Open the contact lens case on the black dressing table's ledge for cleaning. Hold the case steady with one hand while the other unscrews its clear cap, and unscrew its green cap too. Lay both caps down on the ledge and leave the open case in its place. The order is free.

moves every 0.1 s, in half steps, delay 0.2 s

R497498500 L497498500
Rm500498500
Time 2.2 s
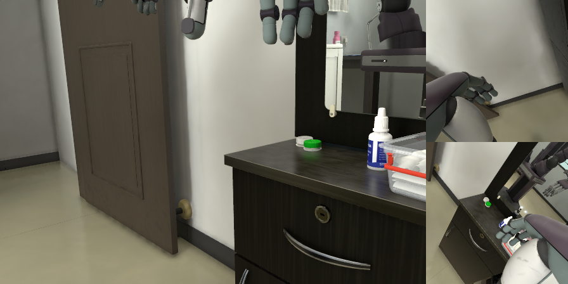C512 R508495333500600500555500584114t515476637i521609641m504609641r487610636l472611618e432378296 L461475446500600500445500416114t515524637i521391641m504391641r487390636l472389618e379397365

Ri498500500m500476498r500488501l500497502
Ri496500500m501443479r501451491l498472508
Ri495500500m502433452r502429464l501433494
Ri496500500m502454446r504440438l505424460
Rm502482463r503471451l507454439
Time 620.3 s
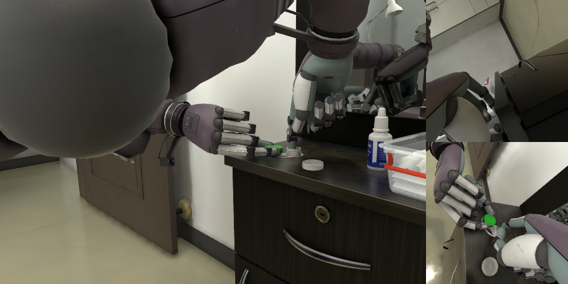C512 R536536390499599485501515599000t534588605i528619640m506531567r491530562l479530557e483500302 L524539410598521506493502600009t515474638i516437640m507462566r491464557l477464552e379504423

R487522494486494501500 L503498508500494500500t505460478i509563460
R487524494486494501500i503491502 L503498508t505463480
R488526492 L503498508500494500500
R488526492485494502500 L505498507
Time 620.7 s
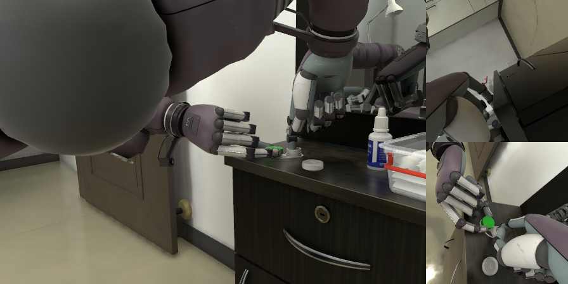C512 R536536389499599485500515599000t534588605i528617641m506531567r491530562l479530557e483500302 L524539411597521508492501600004t516463635i515427639m507462566r491464557l477464552e379504424

Ri505490503
Ri506488504
hold
Ri507486505
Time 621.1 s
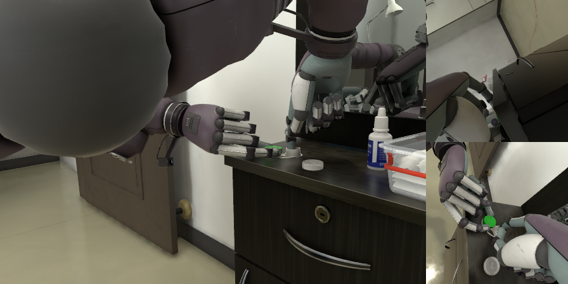C512 R535536389499599485500515599000t534588605i527620639m506531567r491530562l479530557e483500301 L524539412597521510490501599003t517462635i515425639m507462566r491464557l477464552e378504424

Ri507485505 Lt503466482
Ri507484505
Ri508484505
Ri508483505 L503498503500496500500
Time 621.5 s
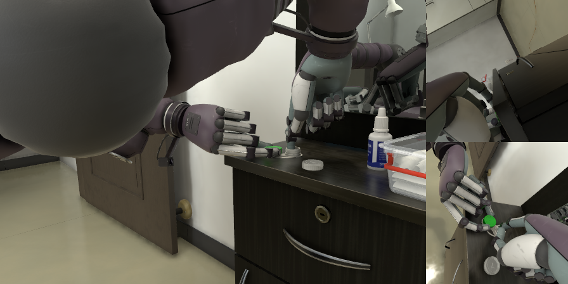C512 R535536389499599485501515599000t534588605i528620639m506531567r491530562l479530557e483500301 L524539412597521510490501599003t516462635i515425639m507462566r491464557l477464552e378504424

R491524492i508483505 L503500506500494500500
R491526489i508482505 L503500508500492500500
R491526486483492501500 L503500511500490500500
R491528483i508481505 L504500514500490500500
R491528483i508480505 L504500514501488501500
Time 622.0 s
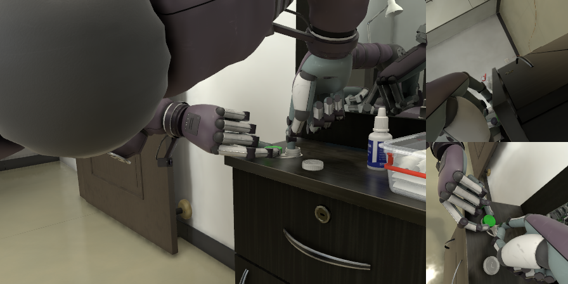C512 R536536389499599485501515599000t534588605i528621639m506531567r491530562l479530557e483500301 L523539413597521512488501599003t516461635i515424638m507462566r491464557l477464552e378504425

R491528483i508478506 L504500514
Lt504470483i510571460
Ri507476507
Ri506475507
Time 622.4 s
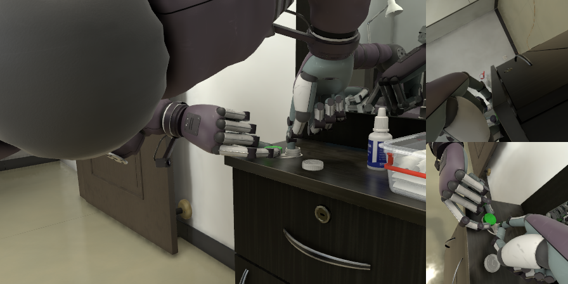C512 R536536388499599485501515599000t534588605i529624638m506531567r491530562l479530557e483500300 L523539413597521515484501599001t516458634i515421638m507462566r491464557l477464552e377504426

Ri505474507 Lt504471483i510571463
Ri505473507
R491526489480492501500i505472507 L505500513500494500500
Ri505471508 L505500513500490500500
R492528485i504471508 L504500514500486500500
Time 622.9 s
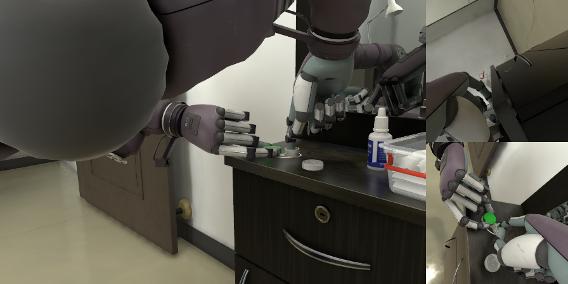C512 R536536388499599485501515599000t534588605i531623638m506531567r491530562l479530557e483500300 L523539413596521515484501599001t515458634i514421636m507462566r491464557l477464552e377504426

Ri504470508 L502500515500484500500
R495530482i503468508 L501502517500484500500
R495530482i501469507 L501502514500484500500
R496532480i500469507 L501502517500484500500
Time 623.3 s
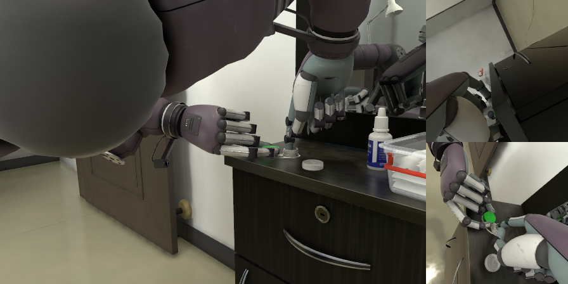C512 R536536388499599485500515599000t534588605i533620639m506531567r491530562l479530557e483500300 L523539414596521520480501598001t515458634i514420636m507462566r491464557l477464552e375506427

R495532482479496500500i499468507 L501500517500486500500
Ri499468507 L501500517
Ri495469507 Lt504473485i510571465
Ri494469507
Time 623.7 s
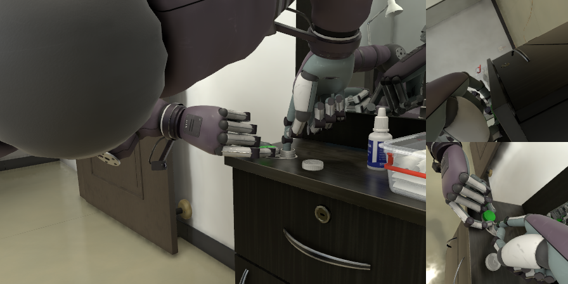C512 R535536387498599485499515599000t534588605i536618639m506531567r491530562l479530557e483500300 L523540415594521525474501597000t514457634i514421636m507462566r491464557l477464552e374510429

hold
Ri493469506
R499530486480498498500 L502500513501498501500t503477488i508566473
R501528487483498498500i493469506 L502500507501502501500t503481490i508563476
R502524489i494470506 L503498503500506500500t503484492i507561479
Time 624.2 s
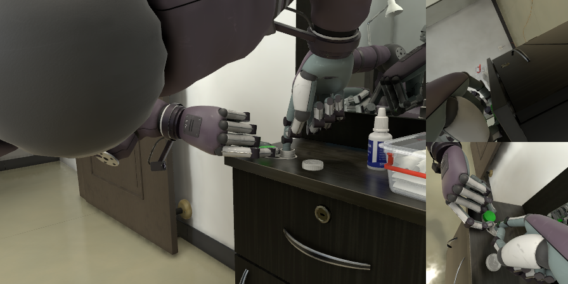C512 R535536387498599485499515599000t534588605i535617640m506531567r491530562l479530557e483500300 L523540415594521525474502596000t514457634i514421636m507462566r491464557l477464552e373510429

R502522489486500498500 L503498500500510500500t502485493i506559480
R500518492486500498500i494472506 L503498497500512500500i506556480
R501516493489500498500 L501498499500512500500t503482492i506553480
R501514493489500498500i494476505 L501500496500512500500i505550480
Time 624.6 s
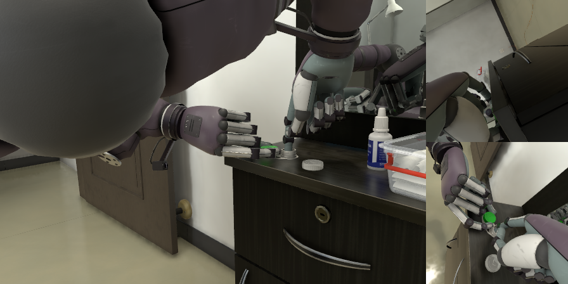C512 R535536388498599486499514599000t534588605i532612641m506531567r491530562l479530557e483500300 L524540413596521520479502598004t514463637i515427638m507462566r491464557l477464552e376506427

R503510494491502498500i494478504e502506510 L501498496501512499500
R501510493491502498500i494479503e502506507 L500498497503510500500t503478491
Ri495482503 Li506548478
Ri496485502
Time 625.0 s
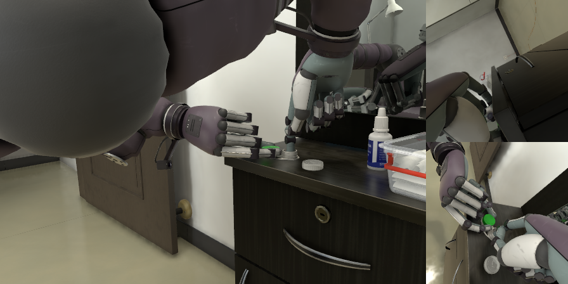C512 R535535388499599487499513599000t534588606i529605644m506531567r491530562l479530557e483501300 L524540411597521513487502599006t513468638i514432639m507462566r491464557l477464552e378504424

Ri497488502 L496498504500500500500
Ri497490502
Ri497491501
Ri497493501 Lt503477491i504540483
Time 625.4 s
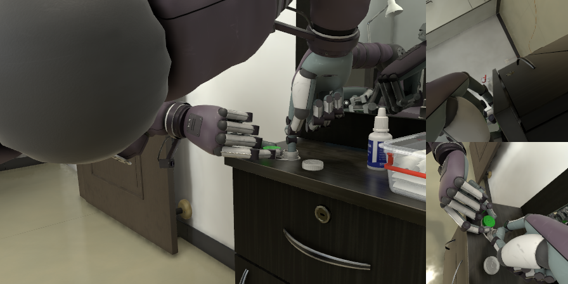C512 R535535388499599486499514599000t534588606i528603645m506531567r491530562l479530557e483501300 L524539410597521511489501599007t514470638i516434639m507462566r491464557l477464552e379503424

R501510496i497495501 L496500504500500500500t502482494i503535487
R501508499496500499500i498497501 L497498500500504500500t502486495i503531489
R499504501i498498501 L497498500t501487496i502527490
R499502501499500499500i498498500 L498500496500506500500i501523491
R496500504i499500500 L498500496500506500500t501484496i501521492
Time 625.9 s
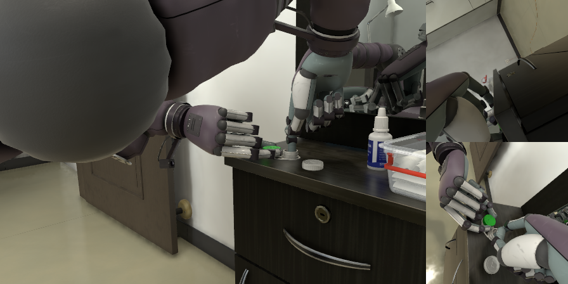C512 R535535388499599486499514599000t534588606i527607644m506531567r491530562l479530557e483501301 L524539410597521510490502599010t514475639i517438640m507462566r491464557l477464552e379503423

R497498506500500500500i500501500 L500498492500508500500t502484496i502519493
R496496504i500502500 Li502518494
Ri501504499 L498498493t502484496i502516494
Ri501506498
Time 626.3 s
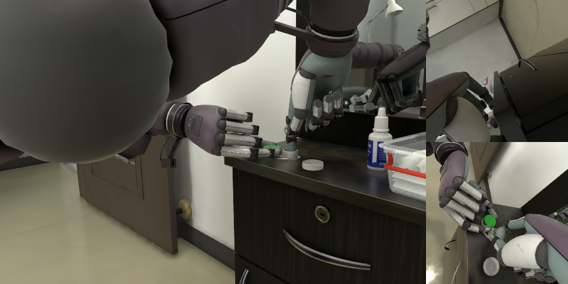C512 R535535389499599487498513599000t534588606i527607644m506531567r491530562l479530557e483501301 L525539409598521506494502600011t514478639i515440640m507462566r491464557l477464552e381503422

Ri501507497 Lt501485497
Ri502509497 L497498497i501515494
Ri502509497
Ri503512496 Li501514495
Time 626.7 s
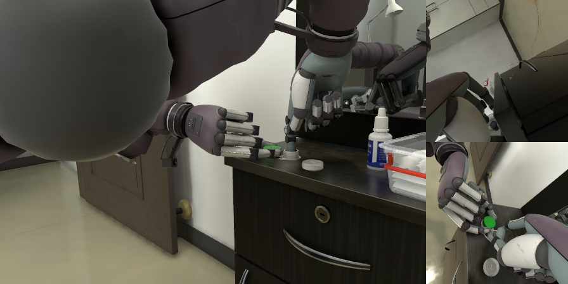C512 R535535389499599486498514599000t534588606i527608643m506531567r491530562l479530557e483500301 L525539409598521505494502600012t515478639i516441640m507462566r491464557l477464552e381503422

hold
R497494503i503512495
R497488503i503513495
R496480504i503513495
